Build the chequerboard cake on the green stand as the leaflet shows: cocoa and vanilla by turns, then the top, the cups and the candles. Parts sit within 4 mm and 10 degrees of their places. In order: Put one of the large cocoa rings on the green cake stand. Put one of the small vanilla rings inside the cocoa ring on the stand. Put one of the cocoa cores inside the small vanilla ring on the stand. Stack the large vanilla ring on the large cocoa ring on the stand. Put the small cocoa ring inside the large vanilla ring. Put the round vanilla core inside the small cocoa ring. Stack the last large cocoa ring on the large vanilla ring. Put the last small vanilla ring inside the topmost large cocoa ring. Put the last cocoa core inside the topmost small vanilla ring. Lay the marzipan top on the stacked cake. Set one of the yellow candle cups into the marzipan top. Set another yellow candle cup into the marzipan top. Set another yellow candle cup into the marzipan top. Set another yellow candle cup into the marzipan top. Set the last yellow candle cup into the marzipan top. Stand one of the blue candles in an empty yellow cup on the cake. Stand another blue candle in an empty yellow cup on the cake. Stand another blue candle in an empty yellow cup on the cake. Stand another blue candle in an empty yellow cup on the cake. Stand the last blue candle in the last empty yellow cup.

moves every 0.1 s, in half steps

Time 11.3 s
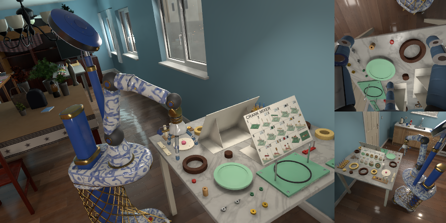C524 R491654481499600500524500597142t500418647i571541647m429541647e420566510

hold
R500494500
R500480500e500482500
R500464500e500464500
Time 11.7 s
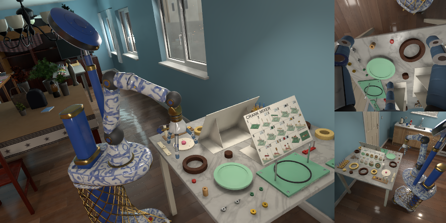C524 R491651481499600500524500597142t500418647i571541647m429541647e419564510

R500458500e500456500
R500458500e500458500
R500466500e502462500
R500482500e502478500
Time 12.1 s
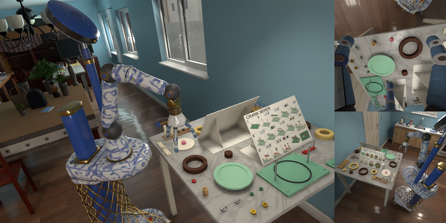C524 R491643481499600500524500597142t500418647i571541647m429541647e419555510

hold
R500500500
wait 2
Rt500499499i501501499m499501499
Rt500493496i507504496m493504496
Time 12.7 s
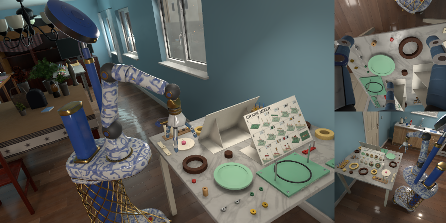C524 R491643481499600500524500597142t500418646i571541647m429541647e420554510

Rt500483490i515509491m485509491
Rt500477484i521512485m479512485
Rt500479484i519511485m481511485
Rt500488489
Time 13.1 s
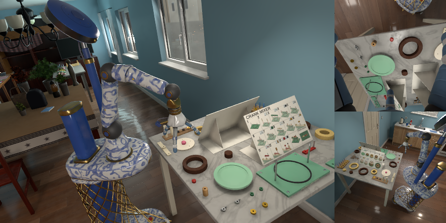C524 R491643481499600500524500597142t500395632i590552634m410552634e420554510

hold
Rt500499499
hold
R502506504t500504504i496497503m504497503
R505520514500502500500t500510509i490494507m510494507
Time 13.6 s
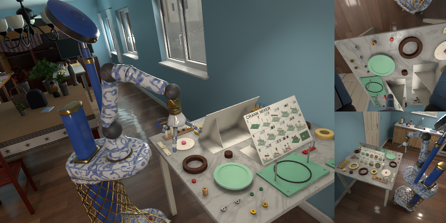C524 R491644481499600500524500597142t500392628i595555629m405555629e420554510

R511536527500504500500t500501501i498499502m502499502
R516552539500506500500t500504503i500500499m500500499
R521564547500506500500t500505503i497498502m503498502
R523572553500508500500i496498502m504498502
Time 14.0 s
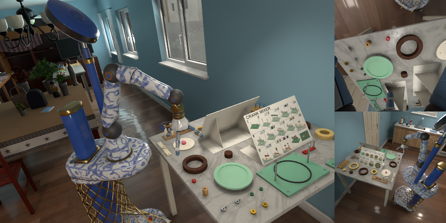C524 R494655489499600500528501596142t500398633i590552633m410552633e425556510

R523576557500508498500i495497503m505497503
R523576557500508498500t500502502i498499502m502499502
R525576557502508498500t500500501i499500500m501500500
R525578557502508498500t500499500i499500501m501500501
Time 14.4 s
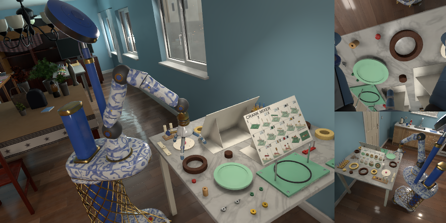C524 R499672502499600500533500594142t500402637i586550635m414550635e435560511

R523576555500508498500
R523576555500508498500
R523576553500508498500
R520572545500508498500t500501500
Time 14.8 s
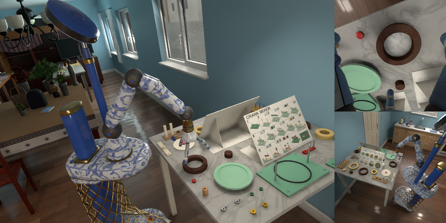C524 R504689514499600500539501592142t500401636i585550636m415550636e448567514

R514564535502506498500
R507548522502504498500
R503532510
R500516502
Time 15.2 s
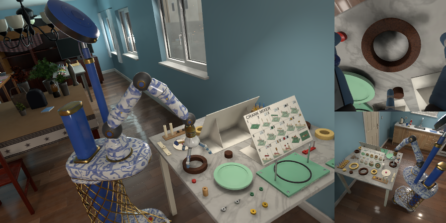C524 R506700519500600500542500591142t500402636i585550636m415550636e455573516

R500504500500500500500
hold
hold
R500514502t500504503i495497504m505497504
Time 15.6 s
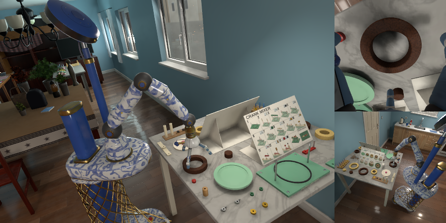C524 R506700519500600500542500591142t500402636i585550636m415550636e456574516

R502530506t500510507i490494508m510494508
R502542504t500512508i489493509m511493509
R500544502t500511507i489493507m511493507
R500532500t500509504i488493504m512493504
